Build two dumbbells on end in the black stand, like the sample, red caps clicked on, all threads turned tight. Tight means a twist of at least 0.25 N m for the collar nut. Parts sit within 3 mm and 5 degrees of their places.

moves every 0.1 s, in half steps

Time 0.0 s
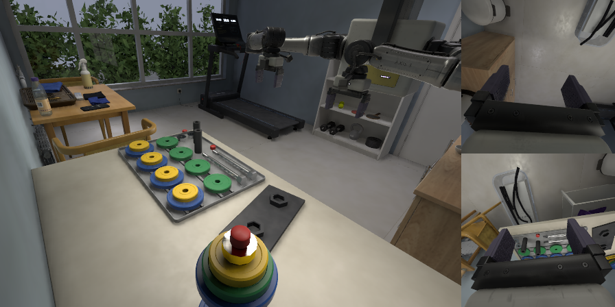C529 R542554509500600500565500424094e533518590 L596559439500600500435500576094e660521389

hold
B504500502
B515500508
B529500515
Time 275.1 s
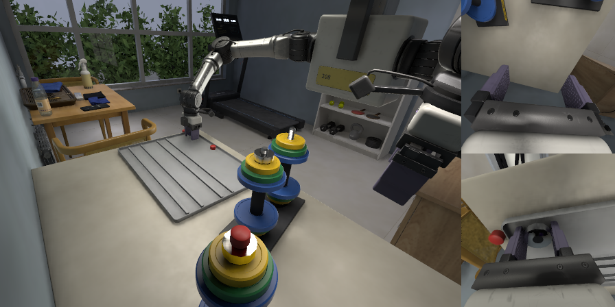C529 R460619505500600500563500423043e492527565 L561546321487599512566500575094e644504341

R500466500
R499438501500498500500
R499418499501494499500
R505416490501482499500
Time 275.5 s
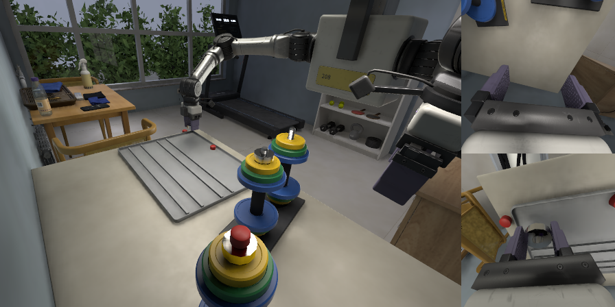C529 R460605505500600500566500425043e493523569 L561546321487598512566500575094e644504341

R514424482500468500500
R527426464500452500500
R538428447500438500500
R547434430500432500500e483480472
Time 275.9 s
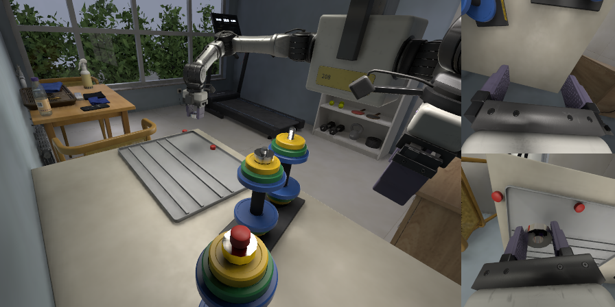C529 R466589496500600500590500456043e494520570 L561546321487599512566500575094e644504341

R554446423500430500500e477480456
R557454421500430500500
R559460419500430500500
R560464418500432500500
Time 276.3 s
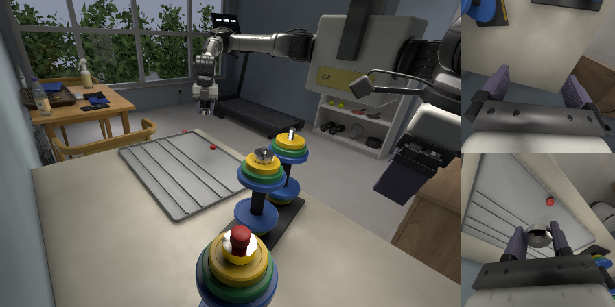C529 R479579478499600500600501509043e488516559 L561546321487599512566500575094e644504341

R562468416501432499500
R562468416501430499500e475482420 Le500500500
R561468415499430499500e480480413
R561470415499432499500e484480412
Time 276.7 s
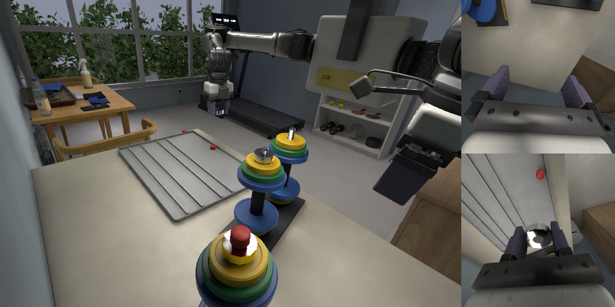C529 R492572460500600500582500558043e483513542 L561546321487599512566500575094e644504341

R562470416500430500500
R563468415500430500500
R562468414499432499500
R561468415499432499500
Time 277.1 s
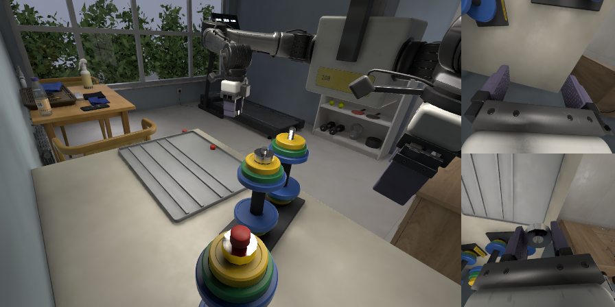C529 R506566441500600500542500591043e482510521 L561546321487599512566500575094e644504341

R560470418500430500500e510482401
R561470415499430501500e516480402
R561470415499430501500e521482405
R562470416500430500500e528486404
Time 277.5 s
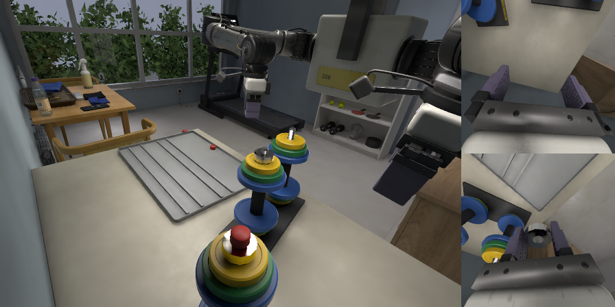C529 R520559423499600500489500599043e485506499 L561546321487599512566500575094e644504341

R562468416500430500500e533488408
R562468416499430499500e540490407
R560470418499432499500e545488410
R556472422500436500500
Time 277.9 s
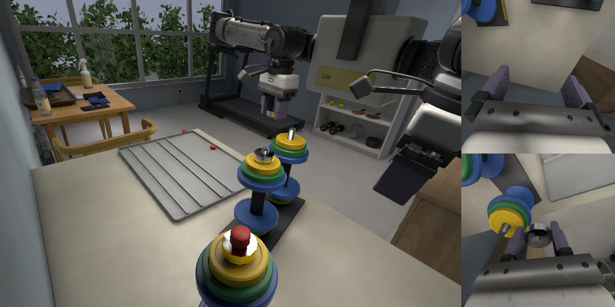C529 R533553404500600500441500581043e493503479 L561546321487599512566500575094e644504341

R550476430500444500500
R542490442499456501500
R535502455497468500500
R521512473499482499500
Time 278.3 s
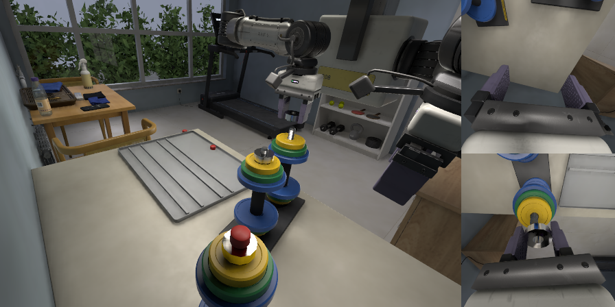C529 R542551393500600500420500559043e502504466 L561546321487599512566500575094e644504341

R509518486500492500500
R502514496
hold
R500498500
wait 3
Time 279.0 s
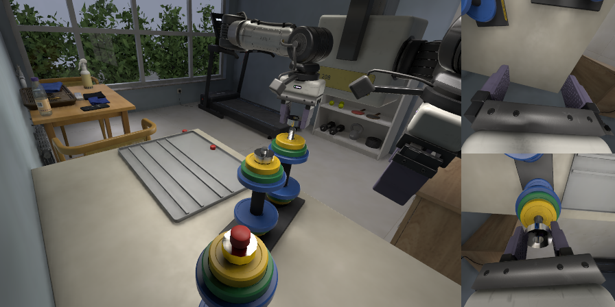C529 R542553392500600500418500558043e503505464 L561546321487599512566500575094e644504341

R499502499497500503500
R497504500494502503500
R497508500
R500512500
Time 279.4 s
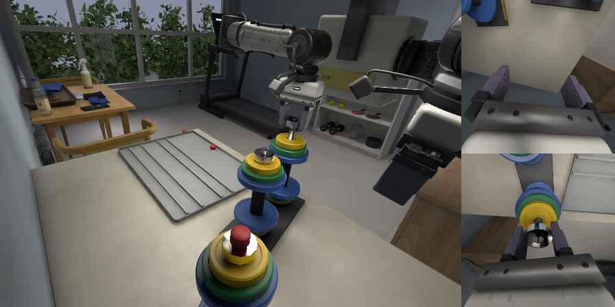C529 R542555392499600497419501559043e503506464 L561546321487599512566500575094e644504341

R500514500
R500512500e500500500
R500510500
R500506500
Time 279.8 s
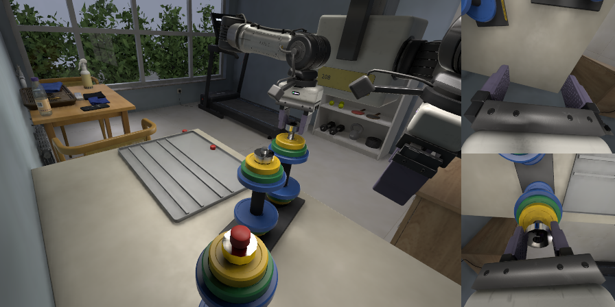C529 R542557392499600497419501559043e503506464 L561546321487599512566500575094e644504341

hold
hold
hold
R500506500
R500514500
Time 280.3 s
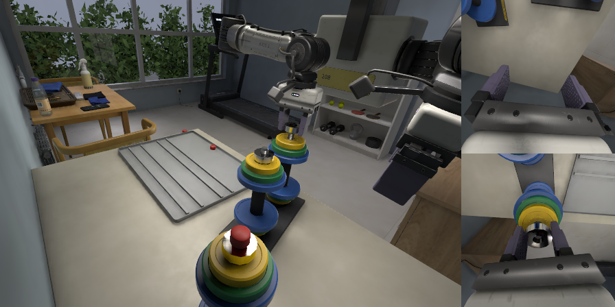C529 R542559392499600497419501559043e503507464 L561546321487599512566500575094e644504341

R500514500
R500510500500506500500
R500504500500542500500
R500500500500582500500
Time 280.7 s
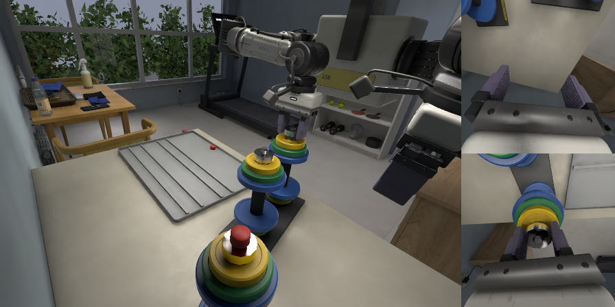C529 R542561392498600498434501575043e503508464 L561546321487599512566500575094e644504341

R500500500500602500500e504490496
R500500500500604500500
R499500501500604500500
R499500501501604501500e504492496
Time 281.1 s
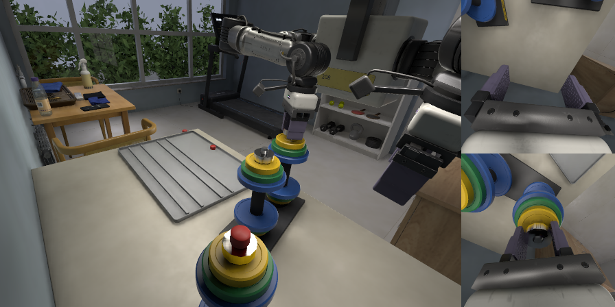C529 R542561392497600500506501600043e504507463 L561546321487599512566500575094e644504341

R500500500501604501500
R499500501500604500500e504488496
R500500503500604500500
R500500503500604500500
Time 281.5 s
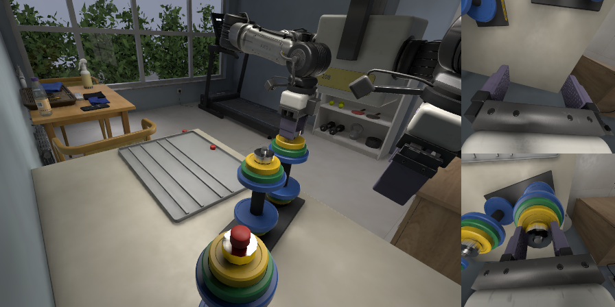C529 R542561392498600502574501567043e504505463 L561546321487599512566500575094e644504341

R500500500500604500500
R500500500501606499500e503494497
R501500501500606500500
R501500501500604500500e500488503
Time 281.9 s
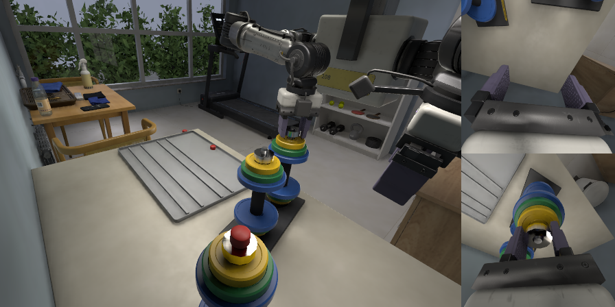C529 R542561392500600503600501494043e505504462 L561546321487599512566500575094e644504341

R501500501501604499500
R501500501501604499500
R501500501500604500500e500488503
R501500501500604500500
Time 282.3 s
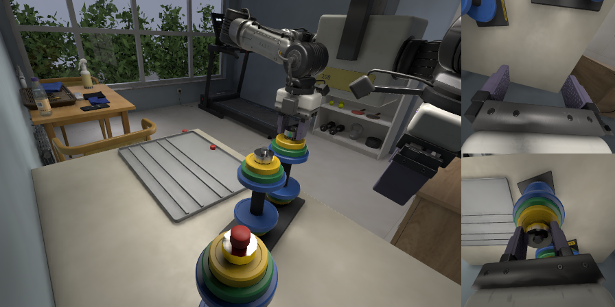C529 R542561392502600502567500425043e505502463 L561546321487599512566500575094e644504341

R500500500500604500500
R500500500500604500500e501486501
R500500500500604500500
R503500500500604500511
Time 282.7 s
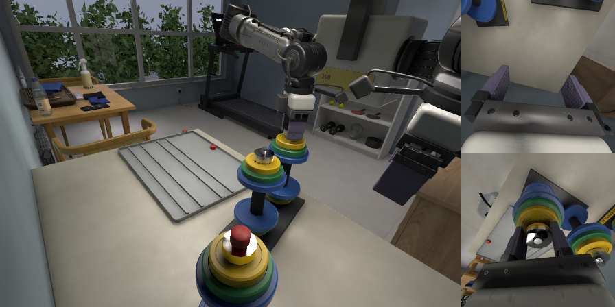C529 R542561392503600500495500400043e505500463 L561546321487599512566500575094e644504341

R500500500500604500500e503480503
R500500500500598500500
R500500500500562500500
hold
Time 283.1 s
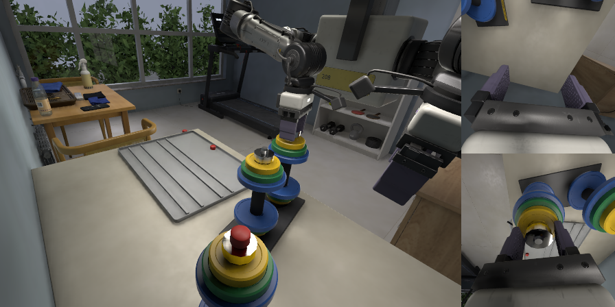C529 R542561392503600499442500419054e505496464 L561546321487599512566500575094e644504341

R500500500
R500500500500500500500
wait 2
R500500500500456500500
R500500500499412501500e497512500
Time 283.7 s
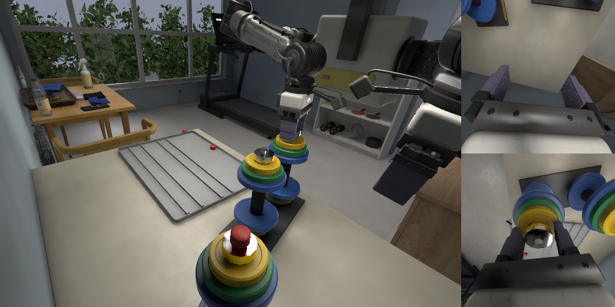C529 R542561392503600499452500412054e505497464 L561546321487599512566500575094e644504341

R500502500499394501500
R500502500500394500500
R500500500500394500500e499512499
R501500501500394500500
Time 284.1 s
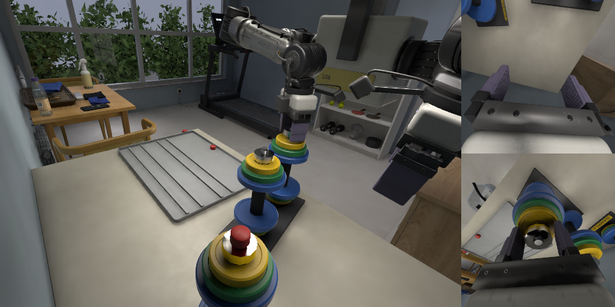C529 R542561392503600501529500404054e505501463 L561546321487599512566500575094e644504341

R501500501499394501500
R500502500499394501500e500510497
R499502501501394501500
R500500500501394501500
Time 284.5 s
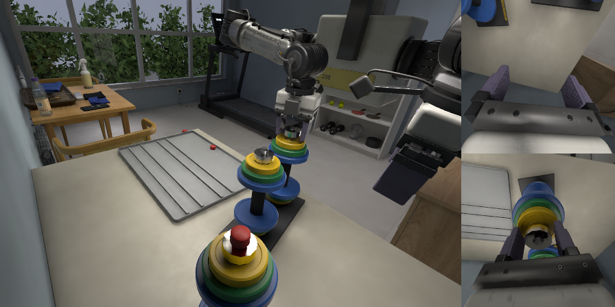C529 R542561392501600502589500455054e505503463 L561546321487599512566500575094e644504341

R500500500500396500500e499508501
R500500500499396499500
R500502500500394500500
R500502500499394501500e499504501
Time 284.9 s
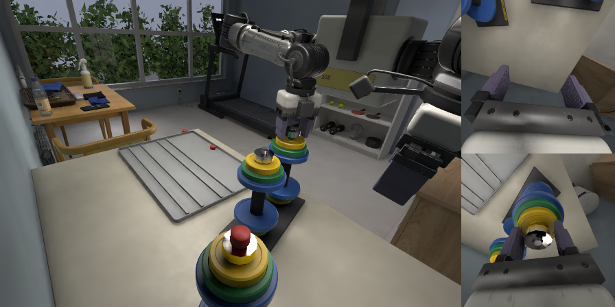C529 R542562392500600502595500532054e504506463 L561546321487599512566500575094e644504341

R500500500499394499500
R500500500500394500500
R500502500500394500500e497508503
R500502500500394500500
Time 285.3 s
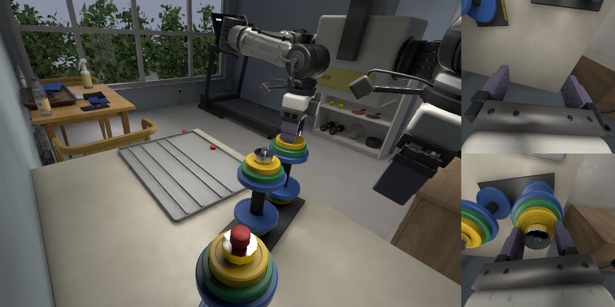C529 R542562392499600501543500590054e504507463 L561546321487599512566500575094e644504341

R499500499500394500500
R500500500500394500500e499504501
R500500500499394499500
R500500500500394500500
